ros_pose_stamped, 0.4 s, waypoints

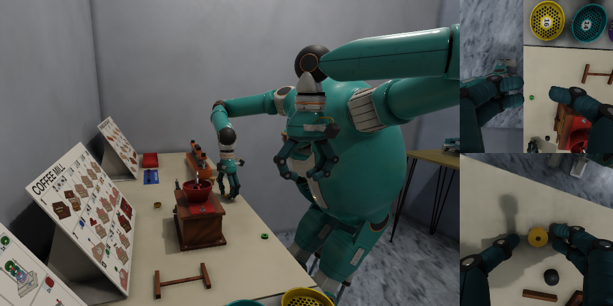R 348 -168 23, -1 3 -100, -36 93 3, 42, tips 0 -31 146, 12 29 146, -12 29 146. L 327 341 253, 0 0 -100, 100 1 0, 28, tips 0 23 129, 12 -22 130, -12 -22 130. Base. Camera 631 816 442, -28 -93 -24, -96 28 2
right_pose: {position: {x: 0.3478, y: -0.1680, z: 0.0226}, orientation: {x: 0.184, y: -0.983, z: -0.015, w: 0.004}}
right_gripper: {position: 0.0424}
right_thumb: {thumb_x: 0.0000, thumb_y: -0.0305, thumb_z: 0.1457}
right_index: {index_x: 0.0115, index_y: 0.0292, index_z: 0.1464}
right_middle: {middle_x: -0.0115, middle_y: 0.0286, middle_z: 0.1465}
left_pose: {position: {x: 0.3266, y: 0.3414, z: 0.2528}, orientation: {x: -0.705, y: -0.709, z: -0.002, w: 0.000}}
left_gripper: {position: 0.0280}
left_thumb: {thumb_x: 0.0000, thumb_y: 0.0232, thumb_z: 0.1293}
left_index: {index_x: 0.0115, index_y: -0.0222, index_z: 0.1303}
left_middle: {middle_x: -0.0115, middle_y: -0.0217, middle_z: 0.1304}
base: {forward: 0.0000, left: 0.0000, turn_left: 0.000}

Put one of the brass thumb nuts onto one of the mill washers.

right_pose: {position: {x: 0.3474, y: -0.1673, z: 0.0186}, orientation: {x: 0.185, y: -0.983, z: -0.015, w: 0.003}}
right_gripper: {position: 0.0331}
right_thumb: {thumb_x: 0.0000, thumb_y: -0.0255, thumb_z: 0.1457}
right_index: {index_x: 0.0115, index_y: 0.0242, index_z: 0.1464}
right_middle: {middle_x: -0.0115, middle_y: 0.0236, middle_z: 0.1465}
left_pose: {position: {x: 0.3265, y: 0.3415, z: 0.2528}, orientation: {x: -0.705, y: -0.709, z: -0.003, w: 0.000}}
left_gripper: {position: 0.0284}
left_thumb: {thumb_x: 0.0000, thumb_y: 0.0231, thumb_z: 0.1301}
left_index: {index_x: 0.0115, index_y: -0.0229, index_z: 0.1300}
left_middle: {middle_x: -0.0115, middle_y: -0.0219, middle_z: 0.1305}
